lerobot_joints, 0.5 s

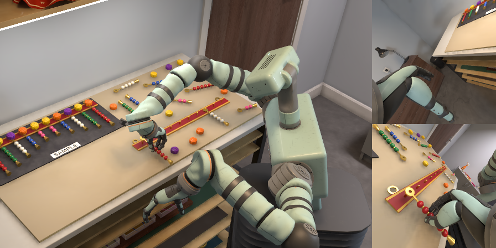R joints 131 24 -115 66 -95 134 -45, 524 -57 44, 0 0 -100, -67 -75 0, 10, tips 13 28 105, 17 51 105, 3 50 106. L joints 137 111 -95 123 116 -98 87, 475 374 181, 0 0 -100, -96 -29 0, 81, tips 13 10 103, 18 -89 104, 3 -90 105. Torso joints 131. Base. Camera 485 1325 1227, -3 -79 -61, -100 -3 9
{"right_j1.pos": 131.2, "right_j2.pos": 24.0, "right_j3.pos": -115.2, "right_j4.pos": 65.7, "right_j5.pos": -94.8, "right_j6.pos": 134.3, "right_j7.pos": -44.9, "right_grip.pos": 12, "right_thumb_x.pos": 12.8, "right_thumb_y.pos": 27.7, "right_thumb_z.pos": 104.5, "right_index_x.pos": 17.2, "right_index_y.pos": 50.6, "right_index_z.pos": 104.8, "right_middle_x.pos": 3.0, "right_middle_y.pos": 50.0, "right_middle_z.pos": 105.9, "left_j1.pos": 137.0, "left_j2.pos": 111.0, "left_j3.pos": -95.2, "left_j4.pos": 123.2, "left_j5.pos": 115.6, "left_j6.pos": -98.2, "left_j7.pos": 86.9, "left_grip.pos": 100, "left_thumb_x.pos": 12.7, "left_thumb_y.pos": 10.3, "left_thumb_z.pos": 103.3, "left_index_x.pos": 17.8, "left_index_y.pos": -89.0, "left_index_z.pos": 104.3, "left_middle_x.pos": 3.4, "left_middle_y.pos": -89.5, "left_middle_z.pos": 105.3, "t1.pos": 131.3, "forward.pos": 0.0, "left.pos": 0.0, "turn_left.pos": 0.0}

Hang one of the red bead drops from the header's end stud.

{"right_j1.pos": 129.9, "right_j2.pos": 24.5, "right_j3.pos": -114.5, "right_j4.pos": 67.4, "right_j5.pos": -95.1, "right_j6.pos": 132.1, "right_j7.pos": -43.2, "right_grip.pos": 0, "right_thumb_x.pos": 13.2, "right_thumb_y.pos": 44.7, "right_thumb_z.pos": 98.6, "right_index_x.pos": 17.6, "right_index_y.pos": 41.5, "right_index_z.pos": 101.5, "right_middle_x.pos": 3.7, "right_middle_y.pos": 43.2, "right_middle_z.pos": 102.7, "left_j1.pos": 137.0, "left_j2.pos": 111.0, "left_j3.pos": -95.2, "left_j4.pos": 123.2, "left_j5.pos": 115.6, "left_j6.pos": -98.2, "left_j7.pos": 86.9, "left_grip.pos": 100, "left_thumb_x.pos": 12.7, "left_thumb_y.pos": 10.3, "left_thumb_z.pos": 103.3, "left_index_x.pos": 17.8, "left_index_y.pos": -89.0, "left_index_z.pos": 104.3, "left_middle_x.pos": 3.4, "left_middle_y.pos": -89.5, "left_middle_z.pos": 105.3, "t1.pos": 131.3, "forward.pos": 0.0, "left.pos": 0.1, "turn_left.pos": 0.0}
